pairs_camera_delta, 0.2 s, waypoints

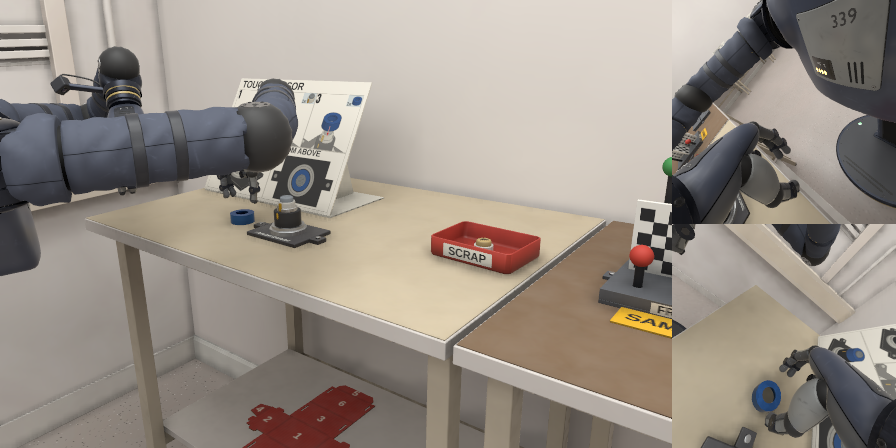R -194 -62 1206, 3 95 30, -73 -19 66, 62, tips 15 8 124, 24 85 125, 6 86 125, -10 40 66, -22 39 60. L -370 -72 1041, 3 95 30, -34 -27 90, 39, tips 15 -20 125, 24 -74 126, 6 -74 125, -10 -40 66, -21 -39 60. Base. Camera 1209, -3 -95 -30

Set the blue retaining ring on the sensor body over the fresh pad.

R: position x=+1 y=+24 z=+8 rotation rx=+0.0 ry=+0.4 rz=+0.1 grip=-7 thumb thumb_x=+0 thumb_y=+5 thumb_z=+0 index index_x=+0 index_y=-2 index_z=+0 middle middle_x=+0 middle_y=-2 middle_z=+0 ring ring_x=+0 ring_y=+0 ring_z=+0 little little_x=+0 little_y=+0 little_z=+0 | L: position x=+0 y=+0 z=+0 rotation rx=+0.1 ry=-0.8 rz=+0.0 grip=-1 thumb thumb_x=+0 thumb_y=+0 thumb_z=+0 index index_x=+0 index_y=+0 index_z=+0 middle middle_x=+0 middle_y=-1 middle_z=+1 ring ring_x=+0 ring_y=+0 ring_z=+0 little little_x=-1 little_y=+0 little_z=+0 | base forward=+0 left=+0 turn_left=+0.0
